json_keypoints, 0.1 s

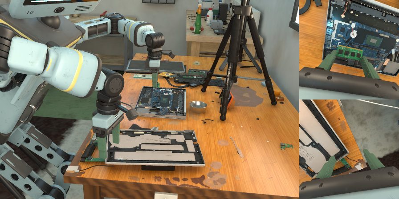R 424 -328 98, 0 0 -100, -25 -97 0, 79. L 517 314 79, 4 0 -100, 1 -100 0, 68. Base. Camera 598 -1102 597, -7 92 -40, 100 9 3
{"right": {"points": [423.8, -328.0, 218.0, 436.4, -279.8, 98.1, 412.0, -375.9, 97.9]}, "left": {"points": [512.9, 314.2, 198.5, 517.8, 270.3, 78.5, 516.7, 358.7, 78.7]}, "base": [0.0, 0.0, 0.000]}

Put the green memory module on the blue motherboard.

{"right": {"points": [423.5, -327.4, 218.3, 436.2, -279.2, 98.4, 411.9, -375.3, 98.2]}, "left": {"points": [512.6, 314.9, 198.6, 517.5, 275.6, 78.6, 516.5, 354.3, 78.6]}, "base": [-4.9, -19.6, -0.010]}
